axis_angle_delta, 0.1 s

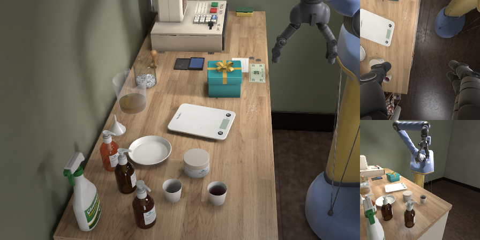R 437 -548 358, 0 0 -100, 0 100 0, 143, tips 0 -84 177, 15 82 179, -15 82 179. Camera 1553 -844 973, -79 -7 -61, -5 100 -5

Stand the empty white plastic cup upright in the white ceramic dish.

position: 1.6 -2.5 -1.5; rotation: -0.61 -0.79 0.08 0.1; gripper: 12.7; thumb: 0.0 0.8 -0.1; index: 0.0 -1.0 -0.1; middle: 0.0 -1.0 -0.1
